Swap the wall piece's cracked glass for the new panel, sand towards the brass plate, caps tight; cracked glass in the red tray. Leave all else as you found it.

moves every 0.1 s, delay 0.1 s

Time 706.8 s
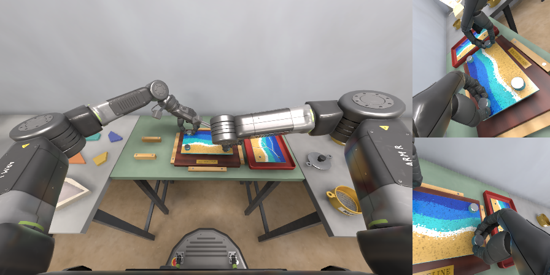C550 R523616335500600500562500578016t515530624i524561626m506562625r490543556l478542551e586551305 L480616357499600500400499510016t516470624i524439626m506438626r490457556l478458551e407564302 E500546

R500498499500556499500e453467508 L500498501500556500500t497484495m500509496
R500497499500542499500e467478504 L501497500500542500500
R500497499500522500500 L501497500499521500500
Rm500494498
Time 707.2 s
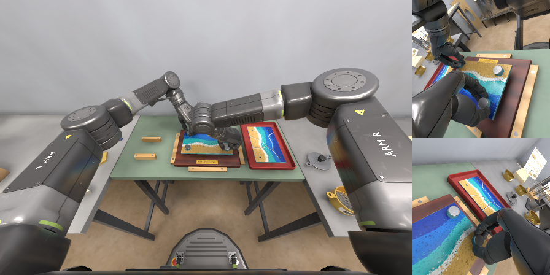C550 R523616335501600500597499526016t515530624i524561626m506562625r490543556l478542551e568542308 L480616357500600500426500568016t516469624i524439626m506438626r490457556l478458551e429563309 E500546

Rt503512496i498492497m500496498
hold
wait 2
R501497499
R502496499
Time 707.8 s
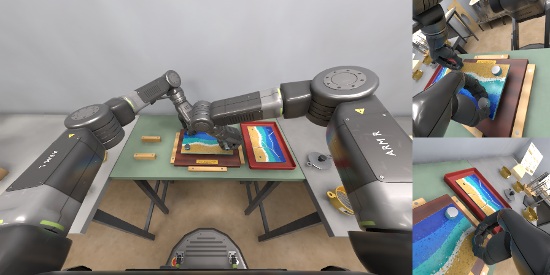C550 R523615335500600500597500524017t515530624i524562626m506562625r490543556l478542551e567541308 L480616357500600500428500569016t515469624i524439626m506437626r490457556l478458551e431563309 E500546

hold
hold
R501497499t502515496i498490497 L501499499
R501497499500500500500m500495498
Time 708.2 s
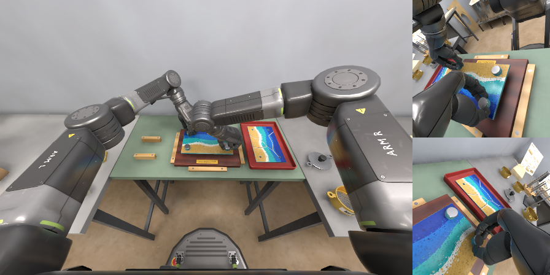C550 R523615335500600500597500524017t515530624i524562626m506562625r490543556l478542551e568541308 L480616357500600500428500569016t515469624i524439626m506437626r490457556l478458551e431563309 E500546

hold
hold
hold
R501497499500498500500t501509498i499494498m500498499 L501498500500498500500t499492498i499505499m500506498
R501497499500496500500t500501500i500499500m500499500 L501497500500496500500t500499500i500501500m500501500
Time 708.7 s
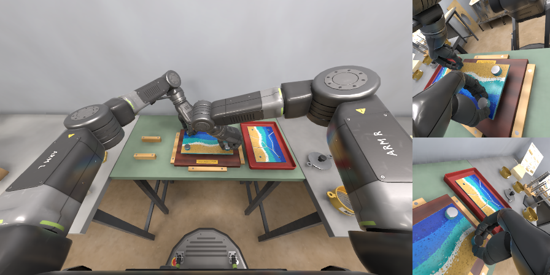C550 R523615335500600500597500524017t515530624i524562626m506562625r490543556l478542551e568541308 L480616357500600500428500569016t515469624i524439626m506437626r490457556l478458551e431563309 E500546

R501497499500489500500t500499500i500501500m500501500 L501497500500489500500t500501500i500499500m500499500
R501498499500481500500t500499500i500502500m500502500 L501498500500480500500t500501500i500499500m500499500
R501499499500466500500t500499500i500502500m500503500 L501499500500465500500t500502499i499498499m500498499
R500500499500453500500t500498500i500503500m500503500e526487492 L500499499500452500500t500502499i499498499m500498499e448501484
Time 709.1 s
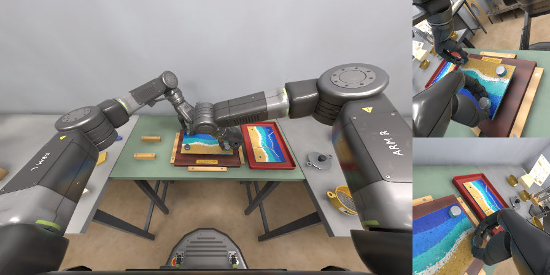C550 R523615335500600500591500542021t515527625i524564626m506563625r490543556l478542551e570540308 L480615357500600500416500554021t515471625i525436626m506435626r490457556l478458551e426564308 E500546

R500499499500445500500t500495499i500507499m500505500r500499502l500499501 L500498498500445500500t500506500i499492499m500494500r500501502l500501501
R500499498500444500500r500500504l501498505e540488485 L500498498501444500500t500504500m500495500r500502506l501502505
R501499498500449501500t500498500i500504500m500504501r500499504l500499504 L501498498501449499500m500497500r500501505l500501504
R501499498500454501500m500502500r500497504l500499503e539493482 L501498499501454499500t500501500i500499500r500501503l501502504
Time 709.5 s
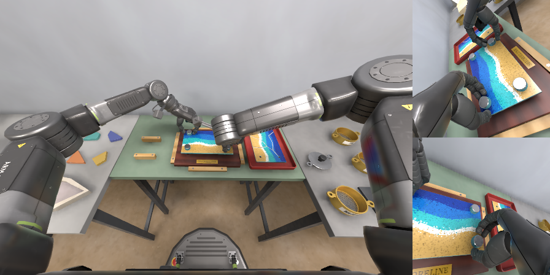C550 R523615335501600500541500591031t515523624i524570625m506568625r490543559l478540553e582535304 L480615357498600500401498486032t515476624i524429625m506430626r490459559l478460553e406563301 E500546

R501500499500458501500t500501500m500501500r500498505l501498503 L501499499500457499500i500502500r500502504l500501504
R500499499500460500500l501498503 L501499499500459499500l501501504
R501499499500461500500r500500504l501499503 L501499498500460499500l500499503e498493499
R501499499499459501500 L501498499500459499500r500500502l500500502
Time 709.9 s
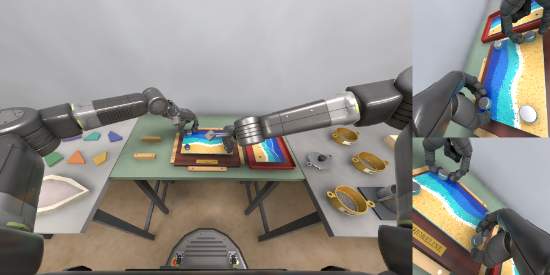C550 R523615335501600500485500599032t516523624i524570626m506570625r490540564l479538557e596534297 L480616357499600500425499434032t515477624i524430625m506430626r490461564l479461558e399557298 E500546

R501499499499457501500e518491484 L500499499500457500500l500500501
R500500499499456501500r500500501l500501501e506478488 L500499500501455500500r500499501
R500499500500462501500 L500498500501461500500r500499501
R500497501500470501500 L500498500501469500500
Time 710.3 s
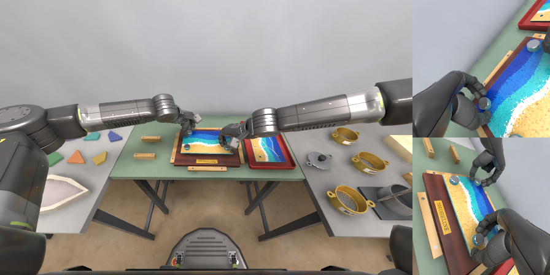C550 R523615335501600499433501574031t516523624i524570626m506570625r490540566l479539559e602530291 L480615357500600500473500404032t515477624i524430625m506430626r490460565l479461560e401556299 E500546

R500498501500476501500e500497499 L500499499500475500500
R499498501501477501500e512522500 L500499499500476501500
R499500499500475501500e521542500 L500499499500475501500
R500499499500469500500e519555501 L501499499500470500500e514500507
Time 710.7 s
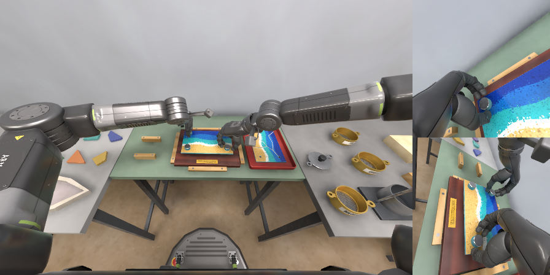C550 R523615335501600500412500548031t516523624i524570626m506570625r490540566l479539559e603528290 L480615357500600500508500400032t515477624i524430625m506430626r490460566l479461560e408557303 E500546

R500499498500465500500e511559504 L501499499500466500500
R500499499500460500500 L500499499500461501500
R500499499500454500500 L500499500500454501500
R499498499500453501500 L500499499500454500500e542502511
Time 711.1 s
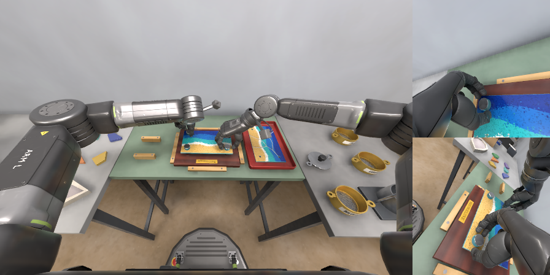C550 R523615335501600500400501501031t516523624i524570626m506570625r490540566l479539559e607548292 L480615357500600501553501415032t515477624i524430625m506430626r490460566l479461560e418558307 E500546

R498499498500469501500 L500499498500470500500
L499498498500488501500
hold
hold
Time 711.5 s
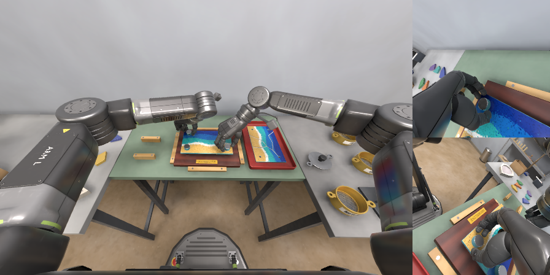C550 R523615334500600500406500466031t516523624i524570626m506570625r490540566l479539559e601554296 L480615357499600500579501439032t515477624i524430625m506430626r490460566l479461560e429558309 E500546

R500499500500500500500
hold
Rt499503500i499494499m500497500 Lt500497500i500504500m500505500
Rt499504500i499493499m500496500 L499499500500500499500t500496500i500505500m500506500
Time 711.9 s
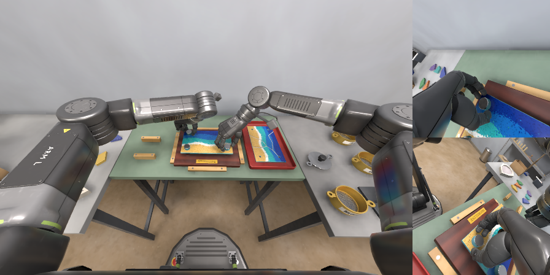C550 R523615335500600500406500466031t516523624i524570626m506570625r490540566l479539559e601554296 L480615357499600500579501439032t515477624i524430625m506430626r490460566l479461560e429558309 E500546

Rm500496500 Lt500496500i500505500
R499499499t500504500i500496500m500496500 L499499499t500496500i500505500m500506500
Rt500503500i500501500m500496500 L500499499500501500500t500496500i500505500m500506500
R499499499500502499500t500503500m500496500 L500499499500502500500t500501500i500505500m500506500
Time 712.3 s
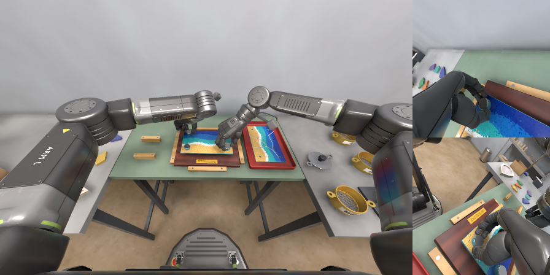C550 R523615335500600500406500466021t515528624i524564625m506565625r490540566l479539559e601554296 L480615357500600500579500439021t515473624i524437625m506437626r490460566l479461560e429558309 E500546

R499499499500505499500t501500500i500499500m501500500 L500499499500505500500m500500499
R500499499500512500500t501506498i500495499m500497498r500500499l500500499 L500499499500512500500t500494499i499502499m500504498
R500499499501521500500t501513496i499492498m500495497r500500497l501500497 L500499499500521500500t501486497i499504498m500506497r500500497l501500498
R500499499501532500500t501516496i499492498m499493497e517486487 L500499499500532500500t502481495i498508497m500510496e472493493
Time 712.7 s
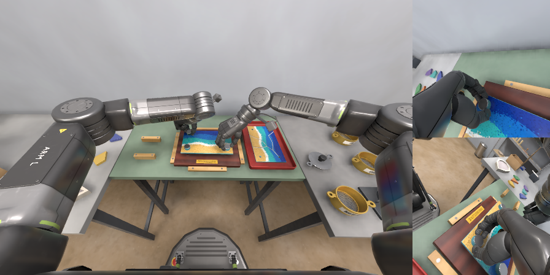C550 R523615335500600500403500476019t515529624i524563625m506564625r490540566l478539559e602553295 L480615357500600500572500431019t515472624i524439626m506438626r490460566l479461560e427558309 E500546

R500499499501541500500t501510498i499495499m500495499r500500497e516474486 L500499499500541500500t501483495l501500497
R500499499500541500500t502509498r500500497l501500498 L499498499500541499500t501485496r500500497l501500497
R499499499500537500500t502510497i499493498m500494498l500500498e504469493 L499498499500536499500t500489497i499506498m499508497
R500499499500533500500t502512496i499492497m500493497r500500497l500500498 L499498499501533499500t500487497i499507498m499509497r500500497l500500497
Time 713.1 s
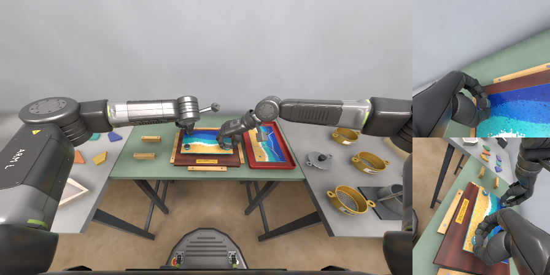C550 R523615335501600500404501527018t514531624i524563625m506564625r490540562l479539556e608545291 L481615357500600499529499404017t516471624i523439625m507438626r491460562l479461556e415556306 E500546

R500499498500532500500t502509498i499494498m500495498r500500497l500500498e497480498 L499498499501532500500t499484495i499508497m499510496r500500497
R500500498500532500500l500501498e503504499 L499499499500532500500t499483495l500500498
R499499498500533500500r500501497l500501498e505522500 L499498499500532500500r499499497l500499498e488500494
R500499499500534500500t503512496i498493498m499494497e502527503 L499498500500533499500
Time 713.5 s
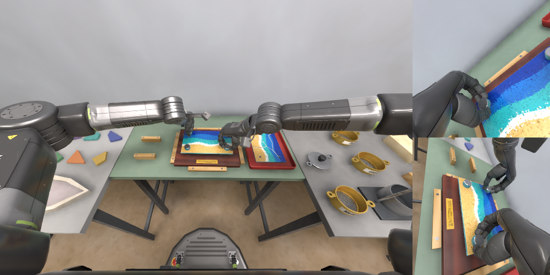C550 R523615335501600500424501565018t514530624i524563625m507563625r490540559l479540553e608539289 L481616357499600500485500401017t516471624i524440625m505439626r491460559l479461553e406556302 E500546

R500499499500536500500t503514496i498492498m499493497l500501499 L499498499500535499500e485493491
R500499499501538500500r500501499l500501499 L498498499500537499500
R500499499501539500500 L498499500500537500500r500499499l500499499
R500499500500539500500t502512496m500494498r499501499l500501499 L499498500500537499500
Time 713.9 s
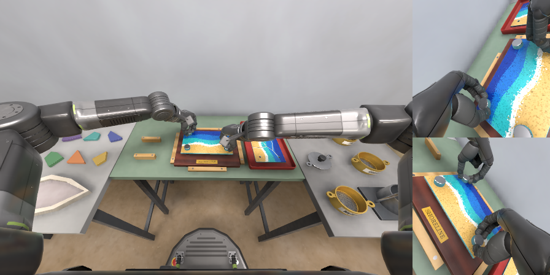C550 R523615335500600500463500593017t515531624i524563625m506563624r490541557l478541552e607547292 L481616357499600500441499420017t516471624i524439625m505439626r490459557l479460552e400554298 E500546

R500499500500539499500t502510497i499493498m500495499r499501499e472503520 L499498500500538499500
R500499500500539499500t501508498m500496499 L499498501500538499500
R500499499500541499500t501509498i499494498m500497499r500501499 L499498501500541500500t498484495r500498499l500499499e514526507
R500499499500545499500t501511497 L499498500500545500500
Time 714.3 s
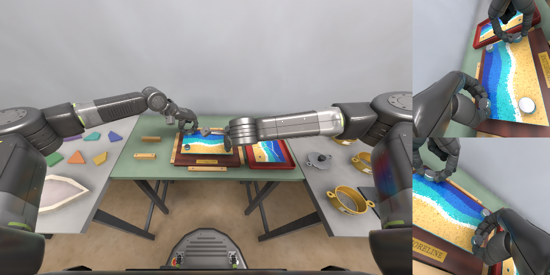C550 R523615335500600500515500599018t515530624i524563625m506562625r490542556l478542551e597549299 L481616357499600500409500459017t516471624i524439625m505439626r490458556l478459551e400557298 E500546

R500499499500550499500t501510497e458505519 L499498500499550499500
R500499499500554499500e453489517 L499498501499554499500
R500499499500556499500e451472513 L500498501499557500500
R501499499500557499500t501510497e450467509 L500498500500557500500
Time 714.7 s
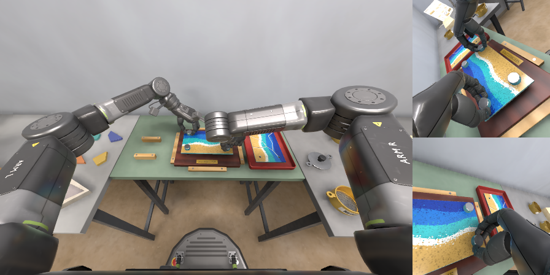C550 R523615335500600500574500567018t515530624i524563625m506563625r490543556l478542551e581550306 L481616357500600500403500526017t517470624i524438625m505439626r490457556l478458550e411565304 E500546

R501498500501544499500t501512497i499493498m500496498e466477504 L500497500500544500500
R501498499501523500500t502514496i499492498m500495498 L500497499499523500500
R501498499t502515496 Lt496486495i498510497m500511495
Rt502510498i499495499m500497499 L501498499
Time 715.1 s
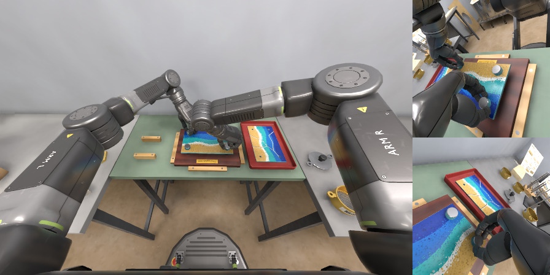C550 R523615335500600501597500524017t514530624i524562625m506562625r490543556l478542551e568540308 L481615357501600500427500569017t517469624i524438625m505438626r490457556l478458550e430563309 E500546

Rt503512497i498494498m500496499
Rt503513496i498493498m500495498
Rt502510497i499494498m500497498
hold
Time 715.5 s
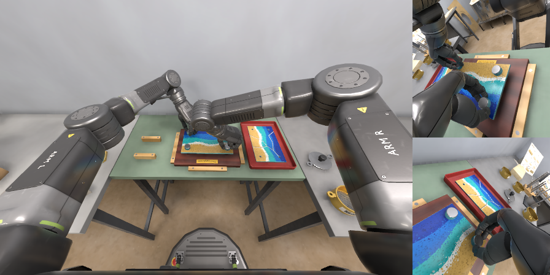C550 R523615335500600500597500524018t515530624i524563625m506562625r490543556l478542551e568540308 L481615357500600500427500569017t516470624i524438625m506438626r490457556l478458550e431563309 E500546

Rm500497499
R501500499
hold
hold
L501499499500500500500
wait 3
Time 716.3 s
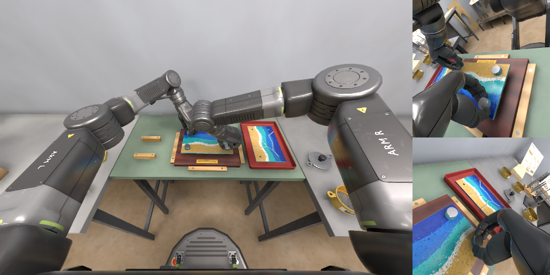C550 R523615335500600500597500524018t515530624i524562625m506562625r490543556l478542551e568540308 L481615357500600500428500569017t515470624i524439625m506439626r490457556l478458550e431563309 E500546

hold
R501500500500498500500t501506498i499497499m500499499 L500498500500498500500t498492498i499505499m500506498
R501500500500496500500t500501500i500499500m500499500 L500498500500495501500t500499500i500501500m500501500
R501500500500489500500t500499500i500501500m500501500 L500498500499489501500t500501500i500499500m500499500
R501499499500481500500t500499500i500502500m500502500 L501498500499481500500t500502500i500499500m500499500
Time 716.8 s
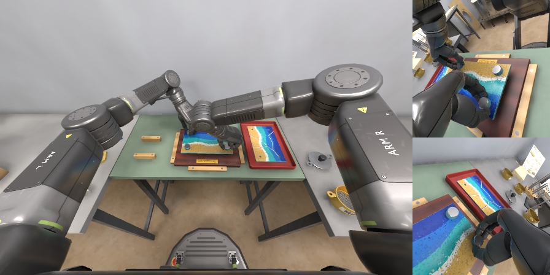C550 R523615335500600500596500528019t515528624i524563625m506562625r490543556l478542551e568540308 L480615357500600501425500566019t516471624i524437626m506437627r490457556l478458550e429563309 E500546

R501500499500466500500t500498500i500503500m500503500 L501499500499466500500t500502499i499499499m500499499
R501499499500453500500t500498500i500503500m500503500e526486492 L500499499500452500500t500503500i499499499m500498499e447502483
R501498499500446500500t500497500i500504500m500504500 L499498498500444500500t500505500i499495499m500493499r500501502l500501501
R500498498500445500500t500497500 L500498497500444499500t500503501i499495500r500502506l501502505
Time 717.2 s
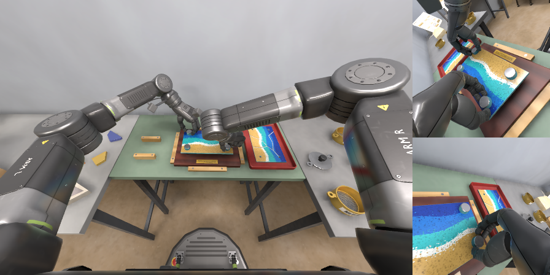C550 R523615335500600500571500570025t515525624i524566625m506565625r490543556l478542551e574537306 L480615358499600501403499523024t516473624i524434625m506435626r490457556l478458550e416565305 E500546

R500499498500449500500t500498500e540492484 L501498497499448499500i500495500m500496500r500502504l500502504e464488482
R501499499500453501500t499500500i500502500m500502500r500500503l501498504 L502498497499453499500i500498500r500503504l501502506
R501499499500457501500t500501500r500499503l500499503 L501498498500457499500i500501500r500502504
R501499499500459501500r500498507l501498506e534498481 L501499498500459499500i500501500l501500504
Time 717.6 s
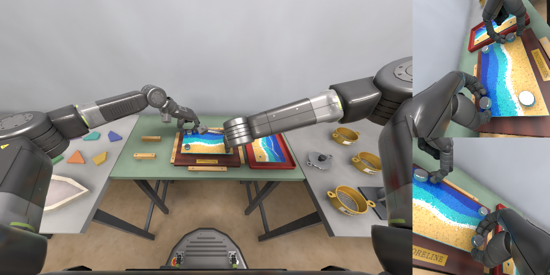C550 R523615335501600500512500599030t515523624i524569625m506569625r490542557l478541552e589534301 L480615357499600500410499457032t515476624i524429625m506430625r490460561l478461556e401560299 E500546

R500498499500461501500r500499503 L501499499500460499500l500500502e496492498
R500498500500460501500l500500503 L500499499500459500500r500500502l500500502
R500498500500457501500r500500502l500500502 L500499499500457500500
R500499499499455500500r500500503e504478489 L501499500500455500500r500499501
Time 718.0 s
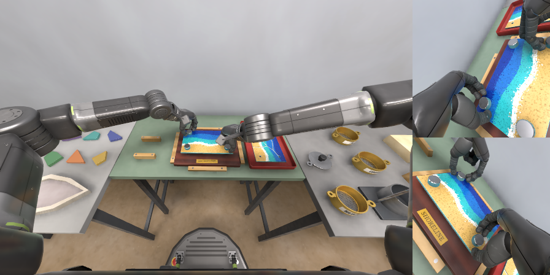C550 R523615335501600500458500591030t515524624i524569625m506569625r490541561l478540557e601532294 L480615357500600499445499416031t515476624i524430625m506430625r490461565l478461559e399556298 E500546

R501499500500462501500r500500502l501499502e492470494 L501499500501461500500r500499501
R500497501500471501500r500500502e488475498 L500498500501470500500
R500498502500477501500r500500502e500497499 L499499499500476500500
R499498501501478500500l500500501e512521500 L500499499500477500500
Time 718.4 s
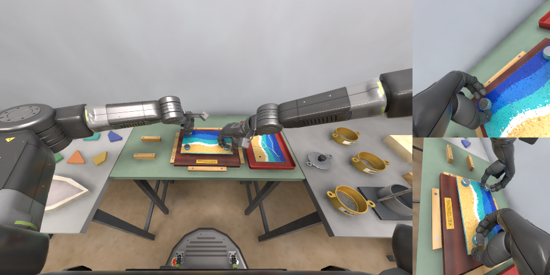C550 R523615335501600499421501561030t515524624i524569625m506569625r490541564l479539559e600524291 L480615357501600500491500400031t515476624i524430625m506430625r490460566l478461560e404557301 E500546

R499499500501477500500r500499501e521540500 L500499499500476501500
R500499498500472500500e522555501 L501499499500472501500
R500499498499466501500e514559503 L501499499499467501500
R501499498499461501500 L500499499499462500500
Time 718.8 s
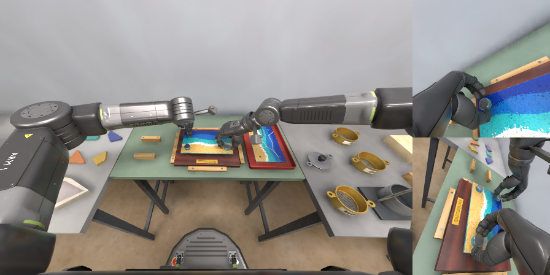C550 R523615335501600500405501531030t515524624i524570625m506569625r490540566l478539560e606537291 L480615357500600500526500404031t515476624i524430625m506430625r490460566l478461560e411557304 E500546

R500499499500454501500 L500499499500455500500
R499499499501451500500 L499499499500452500500e541503511
R498499499500465501500 L499500498500466501500
R498498499500484500500 L499498499
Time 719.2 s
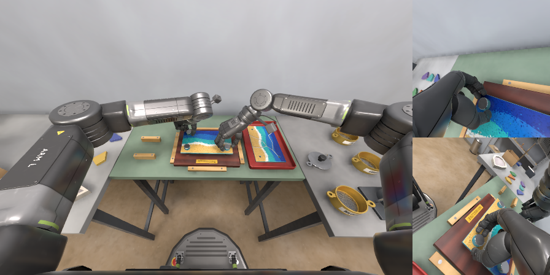C550 R523615335500600500404500472030t515524624i524570625m506569625r490540566l478539560e603552295 L480615357501600500575499434031t515476624i524430625m506430625r490460566l478461560e425559309 E500546

L499499498500497501500
hold
hold
hold
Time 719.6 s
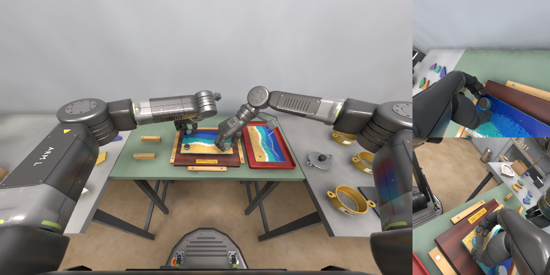C550 R523615335500600500406500465030t515524624i524570625m506569625r490540566l478539560e601553297 L480615357500600500580500440031t515476624i524430625m506430625r490460566l478461560e429559310 E500546

R500500500
R499500500
hold
hold
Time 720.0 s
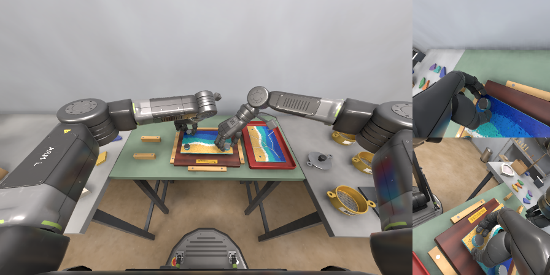C550 R523615335500600500406500466030t515524624i524570625m506569625r490540566l478539560e600553297 L480615357499600500580500439031t515476624i524430625m506430625r490460566l478461560e429559309 E500546

R499499499
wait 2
Rt500504500i500496500m501496500 Lt500495500i500504500m501505500
hold
Rt500504500i500496500 Li500504500m500505500
R499499499500501500500t500504500i500496500m500496500 L500499500500501499500t499495500i500504500m500506500
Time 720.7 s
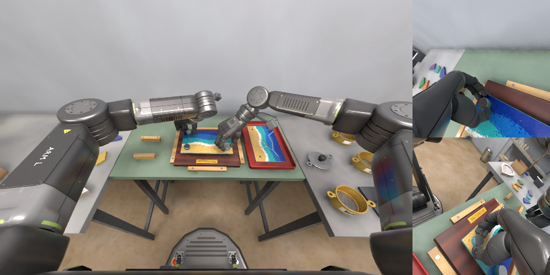C550 R522615335500600500406500466024t515527624i524566625m507566625r490540566l478539560e600553297 L480615357500600500579500439024t516472625i524433625m507434625r490460566l478461560e429559309 E500546

R499499499500502500500i500496500m500496501 L499499500500502499500t499500500i500504500m500505500
R499499499500504500500t500499500i500495500 L499499499500504500500t500501500i500504500m500501500
R499499499501510500500t500501500i499500500m500501500 L499499499500510500500i500505500
R500499499501518500500t501508498i499498499m500498498r500500499l501500499 L500499499500518500500i500505500
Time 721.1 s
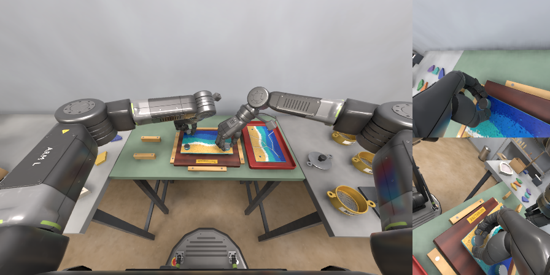C550 R522615335500600500405500469020t515527625i524563626m507563626r490540566l478539560e601553296 L480615357500600500577500436021t515473625i524437625m506437626r490460566l478461560e428559309 E500546

R500499499500530500500t502516496i499496498m499495497r500500497l501500497 L500499499500530500500t500494499i500501500m500504499e474492494
R500499499500540500500t501513496m499495498e518477485 L500499498500540500500t500487497i499502499m500507498r500500498l501499498
R499498499500542500500t502509498m500497499r500500497 L499498498501542499500t501482495i499505497m500509496r500500497
R499498499501537500500t502510497i499494498m500497499r500500497l501500497e505467492 L498498499501537499500t500483495i499507497m499509496l501500497
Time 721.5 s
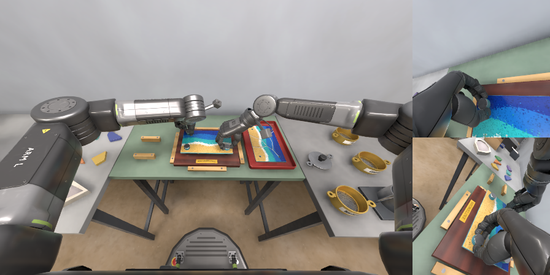C550 R522615335501600500401501512017t514531624i524564625m506562624r490540563l479539557e606549292 L480615357499600499544500410018t516471624i524438626m506437626r490460565l479461559e419556307 E500546

R498498499500533500500t502511497i498493498m500496498 L498498500500532499500t500486496r500500497l500500497
R499498498500531500500t502513496m500495498r500500497e495474498 L499498500500530500500t499484495r500500497
R499498498500531500500t502515496i498492498m500494498r500501497l500500498e499494499 L499498500500531500500r500500497l500500498
R498498498500532500500t502516495i499491498l500500498e505516500 L499497500501532499500r500500497l501499498e486500493
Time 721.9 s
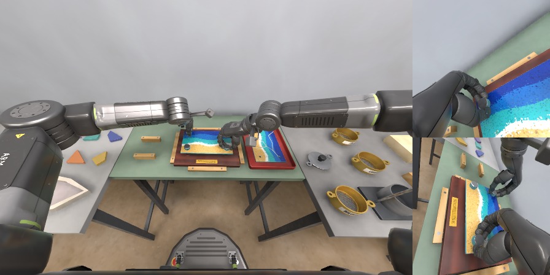C550 R523615335501600500415501553017t514531624i524563625m506562624r490540560l479539555e607537290 L481615357499600500500500400016t517470624i524439625m505438625r490460561l479460556e408556303 E500546

R498498499500533500500r500501498l500501498e506528501 L499497500501532499500t498484495l501499498
R499498499500535500500t504516496r500501498 L498497500500533499500r500499497l500499498
R499498500501537500500t505516495l500501499 L498497500500536499500e487492492
R499499500501539500500 L498498500500538499500l500500498
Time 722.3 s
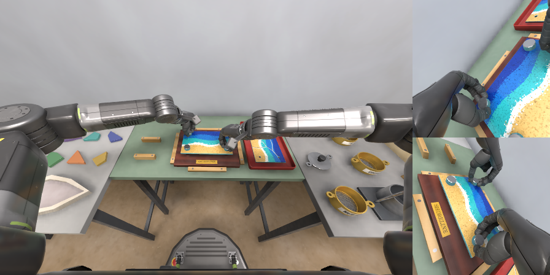C550 R522616335500600500447500585017t513531624i524563625m506563625r491541557l479540552e608545290 L480616357499600499456499410016t517470624i524439625m505438625r491459558l479459553e401555299 E500546

R499498500500541500500r499501499l500501499 L499497501501539499500
R499498500500541499500e470503521 L499497501500539499500t498484495r499499499l500499498
R499498500500540499500 L499497501500539499500
R499498500500542499500r500502499l500501499 L499497502500542499500e512530505
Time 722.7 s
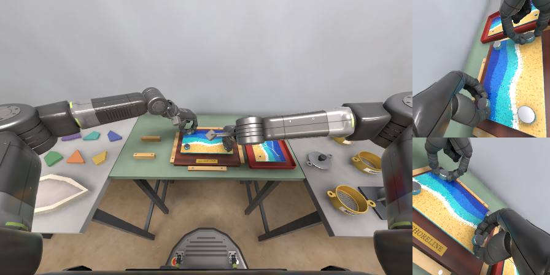C550 R522615335500600500498500600017t514531624i524562625m506562625r490542556l478541551e601547296 L480615357499600500417499445016t517470624i524439625m505438625r490459557l479459551e399554298 E500546

R499498500500546499500 L499497502500546499500t497484495i498507498r500499499e522539509
R499498500500550499500e456507520 L499498501500549499500
R499499500499554499500e452496518 L500498501500553500500
R500498500499556499500e449477514 L500497501500556500500
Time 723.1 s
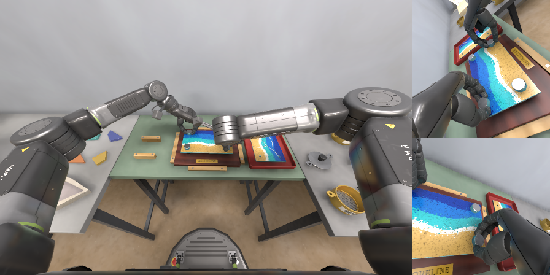C550 R523615335499600501557500582017t513531624i524562625m506562625r490543556l478542551e587550304 L480616357500600500400500504016t517469624i524438625m505438625r490458556l478458551e406566301 E500546

R500498500499558499500e446467510 L501497501499557500500
R500497500500548499500t506516495e460475505 L501497500499547499500t496485495r500499500
R500497500500528499500 L501497500499527500500
hold
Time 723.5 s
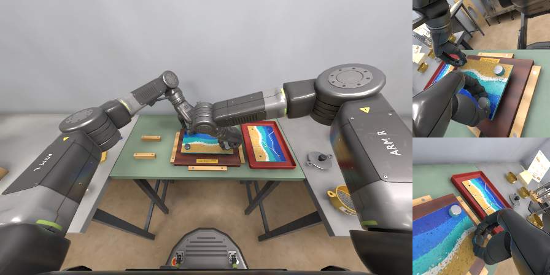C550 R523615335500600501596500529017t513531624i524562625m506562625r490543556l478542551e569540308 L480615357501600500425501566016t516469624i524438625m505438625r490457556l478458551e427565309 E500546

hold
L501497500500500500500
Lt496486495i498509497m501510496
hold
